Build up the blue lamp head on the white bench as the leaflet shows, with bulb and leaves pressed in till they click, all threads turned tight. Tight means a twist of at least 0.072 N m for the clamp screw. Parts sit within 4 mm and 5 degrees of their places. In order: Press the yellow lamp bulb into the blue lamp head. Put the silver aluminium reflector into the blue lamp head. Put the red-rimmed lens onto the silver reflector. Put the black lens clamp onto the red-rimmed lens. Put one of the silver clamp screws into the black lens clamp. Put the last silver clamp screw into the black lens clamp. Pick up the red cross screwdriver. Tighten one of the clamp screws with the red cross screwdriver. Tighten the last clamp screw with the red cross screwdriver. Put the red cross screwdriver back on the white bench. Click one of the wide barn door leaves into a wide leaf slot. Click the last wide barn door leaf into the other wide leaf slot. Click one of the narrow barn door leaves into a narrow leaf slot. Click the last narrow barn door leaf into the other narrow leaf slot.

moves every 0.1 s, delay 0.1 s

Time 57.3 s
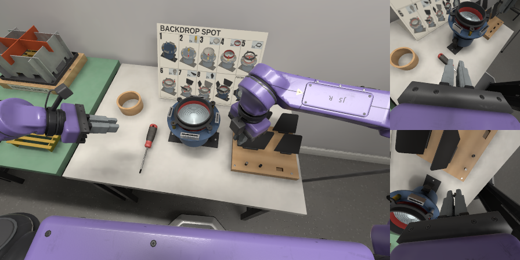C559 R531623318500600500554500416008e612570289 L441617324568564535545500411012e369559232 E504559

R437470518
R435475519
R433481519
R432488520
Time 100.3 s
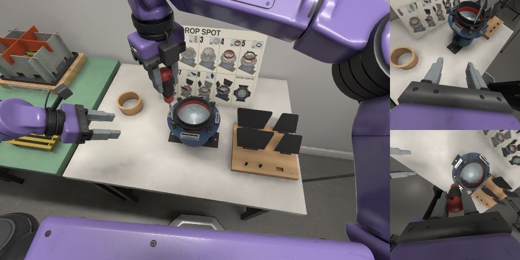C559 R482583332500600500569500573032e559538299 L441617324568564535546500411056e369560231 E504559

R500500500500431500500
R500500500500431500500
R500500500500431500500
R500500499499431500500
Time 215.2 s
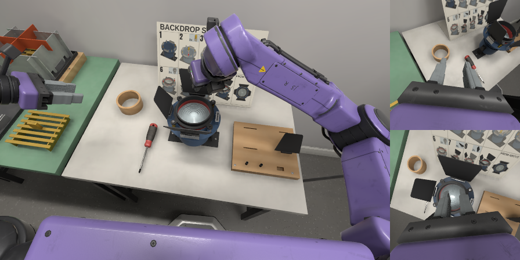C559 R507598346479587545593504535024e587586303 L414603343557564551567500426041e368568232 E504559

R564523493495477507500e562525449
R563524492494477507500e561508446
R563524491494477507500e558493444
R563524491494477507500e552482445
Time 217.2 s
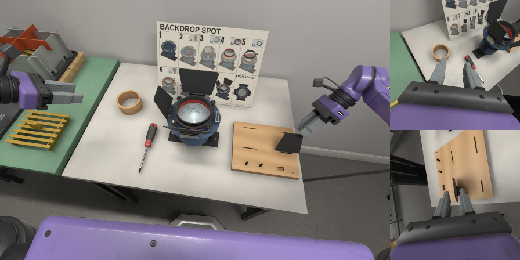C559 R589637332445577468512545588024e627586267 L414603343557565551567500426041e368568233 E504559

hold
R496507497
R491513494
R487518491
R486519491e500511495
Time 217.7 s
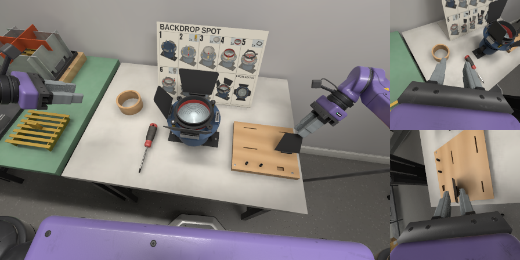C559 R588639332445577468512545588024e627586267 L414603343557565551567500426041e368568233 E504559

R488516493
R491513494
R495508497
hold
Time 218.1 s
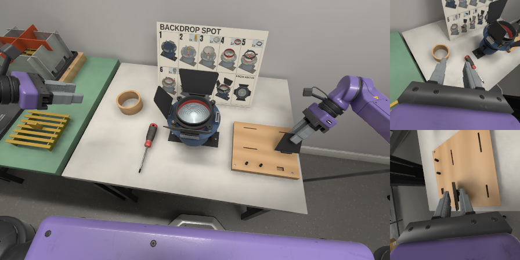C559 R584644329445577468512546588024e627589265 L414603343557565551567500426041e368568233 E504559

R499501499
R499500499500500500476
hold
R500500500
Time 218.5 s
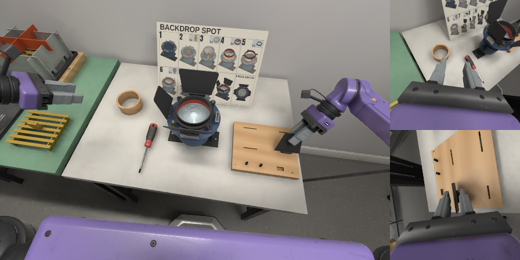C559 R583646329445577468512545588012e627590265 L414603343557565551567500426041e368568233 E504559

hold
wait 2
R500490500
R499481500500502500500
R495470502500507500500
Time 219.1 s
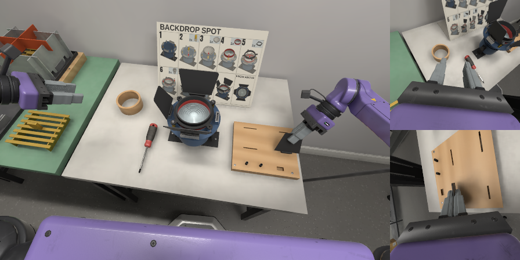C559 R583645329445577468512545588005e627589265 L414603343557565551567500426041e368568233 E504559

R490467503501513499500
R483464505502519499500
R478465506502522499500
R473465506502524500500
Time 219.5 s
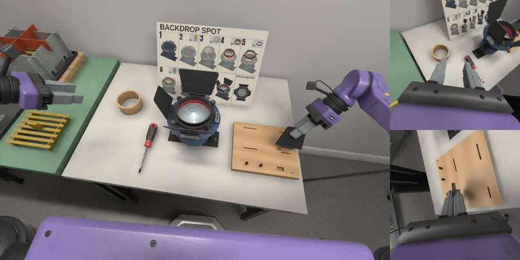C559 R580635329443578475523544587005e629586261 L414603343557565551567500426041e368568233 E504559

R469467507502524500500
R467468507503525499500
R466470508503525499500
R465471508503525499500
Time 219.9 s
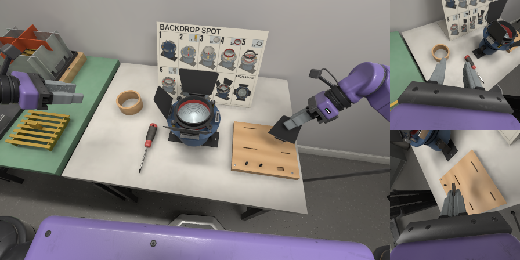C559 R571624332439579493546542578005e632583256 L414603343557565551567500426041e368568233 E504559

R465473508502525499500
R465474508502524499500
R464474508502524499500
R464475507502525498500
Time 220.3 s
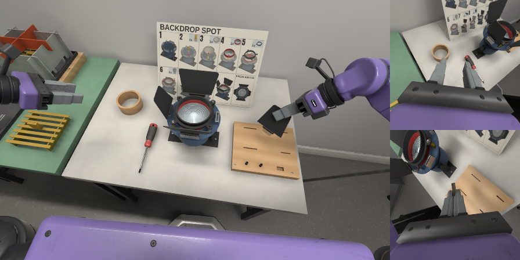C559 R559615334442580513567539563005e632581255 L414603343557565551567500426041e368568233 E504559

R463476507502525498500
R463477507502525498500
R463478507501525498500
R462480507501525498500
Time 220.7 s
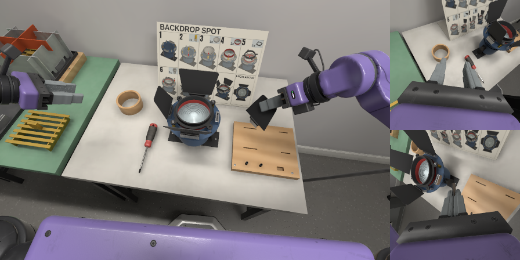C559 R547607337450581530583535543005e631581260 L414603343557565551567500426041e368568233 E504559

R462482507501525498500
R461484507501525498500
R461487507501525498500
R463495506500524497500
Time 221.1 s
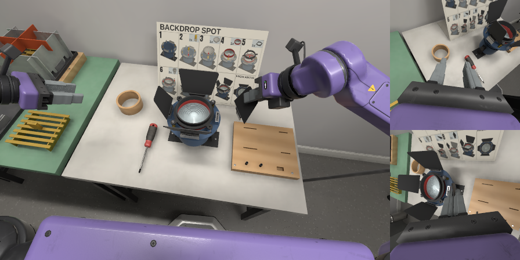C559 R535601339462582543593533519005e624581273 L414603343557565551567500426041e368568233 E504559

R467504505500523497500
R475513504500519498500
R482518502501515499500
R491515501
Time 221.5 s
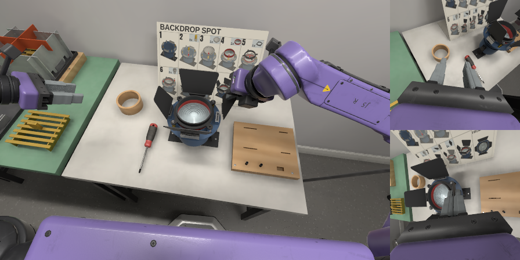C559 R524601340477583551595530494005e614578288 L414604343557565551567500426041e368568232 E504559

hold
hold
hold
hold
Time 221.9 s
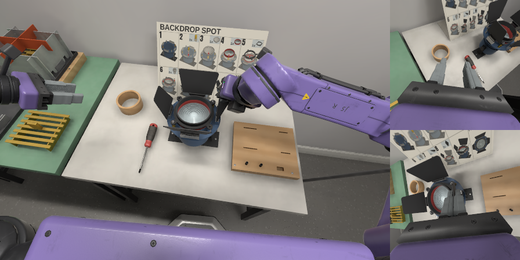C559 R521605341481583553595530487005e611578290 L414603343557565551567500426041e368568233 E504559

R500502499
R500504499500499500500
R500505499
R500504500
R499503500
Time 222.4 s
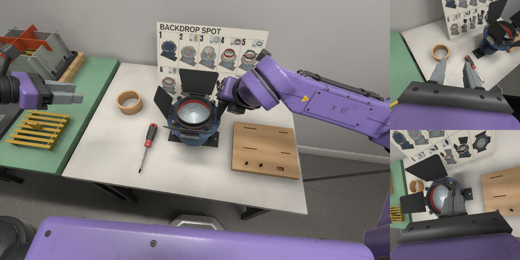C559 R521606341481583553595530488005e611579290 L414603343557565551567500426041e368568233 E504559

hold
R498501500
R498502500
R501502500501500503500
